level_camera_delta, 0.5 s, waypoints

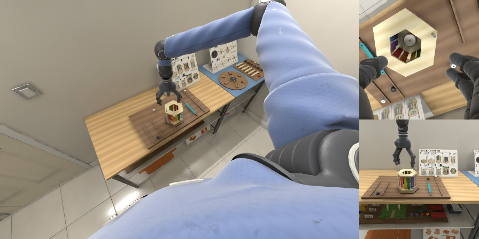R -78 673 624, 0 100 -1, -100 0 -9, 106, tips 0 -67 177, 15 62 178, -15 62 178. Base. Head -20 55. Camera 891, 0 82 57, 100 0 0

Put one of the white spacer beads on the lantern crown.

R456507519500504500466t500514500i500478500m500478500 B500500500 E501500
